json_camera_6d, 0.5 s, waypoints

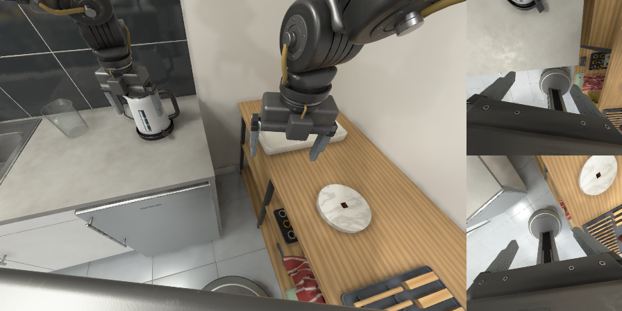R 102 -7 374, 0 64 77, 100 7 -6, 110. L -275 -132 538, 0 64 77, 100 7 -6, 110. Base. Camera 727, 0 -64 -77
{"right": {"position": [0.102, -0.007, 0.374], "rotation": [0.090, -0.764, 0.639, 0.996, 0.069, -0.057], "gripper": 0.110}, "left": {"position": [-0.275, -0.132, 0.538], "rotation": [0.089, -0.764, 0.639, 0.996, 0.068, -0.057], "gripper": 0.110}, "base": [0.000, 0.000, 0.000]}

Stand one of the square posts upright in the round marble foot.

{"right": {"position": [0.102, -0.006, 0.371], "rotation": [0.090, -0.767, 0.635, 0.996, 0.069, -0.058], "gripper": 0.110}, "left": {"position": [-0.275, -0.131, 0.535], "rotation": [0.088, -0.766, 0.636, 0.996, 0.068, -0.057], "gripper": 0.110}, "base": [-0.001, 0.000, -0.110]}
